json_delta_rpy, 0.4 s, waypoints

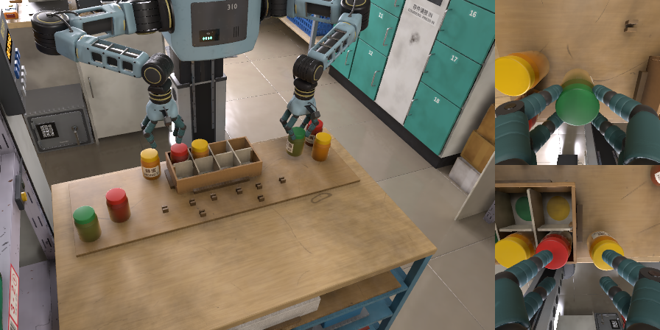R 366 -277 143, 0 0 -100, -7 -100 0, 56, tips 18 -36 131, 19 36 131, -19 36 131, -19 -36 131. L 449 133 114, 0 0 -100, -6 -100 0, 32, tips 19 24 130, 19 -24 131, -19 -24 131, -19 23 131. Base. Camera 1295 -496 855, -67 36 -65, 43 90 5

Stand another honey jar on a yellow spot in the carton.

{"right": {"position": {"x": -8.8, "y": -49.4, "z": -23.6}, "rotation": {"roll": -0.2, "pitch": 0.2, "yaw": 0.0}, "thumb": {"thumb_x": 0.4, "thumb_y": -0.6, "thumb_z": -0.5}, "index": {"index_x": 0.0, "index_y": 0.1, "index_z": 0.0}, "middle": {"middle_x": 0.0, "middle_y": 0.2, "middle_z": 0.0}, "ring": {"ring_x": 0.0, "ring_y": -0.2, "ring_z": 0.0}}, "left": {"position": {"x": -29.7, "y": -105.5, "z": 50.7}, "rotation": {"roll": 0.1, "pitch": 0.0, "yaw": -0.1}, "grip": 0.15, "thumb": {"thumb_x": -0.6, "thumb_y": -19.6, "thumb_z": -7.1}, "index": {"index_x": 0.0, "index_y": 31.0, "index_z": -13.5}, "middle": {"middle_x": 0.0, "middle_y": 30.5, "middle_z": -13.5}, "ring": {"ring_x": 0.0, "ring_y": -29.0, "ring_z": -12.5}}, "base": {"forward": -0.1, "left": -0.2, "turn_left": 0.0}}
